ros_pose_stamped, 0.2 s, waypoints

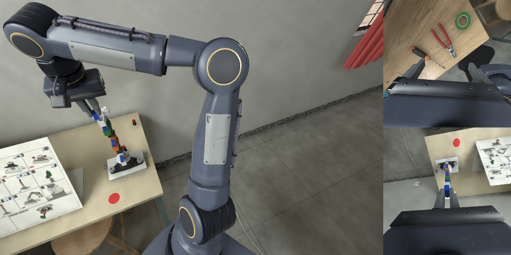R 441 -214 385, 16 -12 -98, 59 81 0, 11. L 191 471 234, 0 0 -100, 17 -99 0, 110. Base. Camera 15 -65 715, 37 -56 -74, -83 -56 0
right_pose: {position: {x: 0.4406, y: -0.2142, z: 0.3855}, orientation: {x: 0.306, y: 0.946, z: -0.033, w: 0.097}}
right_gripper: {position: 0.0108}
left_pose: {position: {x: 0.1905, y: 0.4706, z: 0.2340}, orientation: {x: 0.996, y: 0.084, z: 0.000, w: 0.002}}
left_gripper: {position: 0.1100}
base: {forward: 0.0000, left: 0.0000, turn_left: 0.000}

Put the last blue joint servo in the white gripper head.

right_pose: {position: {x: 0.4539, y: -0.2238, z: 0.3790}, orientation: {x: 0.310, y: 0.943, z: -0.041, w: 0.113}}
right_gripper: {position: 0.0000}
left_pose: {position: {x: 0.1904, y: 0.4707, z: 0.2339}, orientation: {x: 0.996, y: 0.084, z: 0.000, w: 0.002}}
base: {forward: 0.0000, left: 0.0000, turn_left: -0.001}
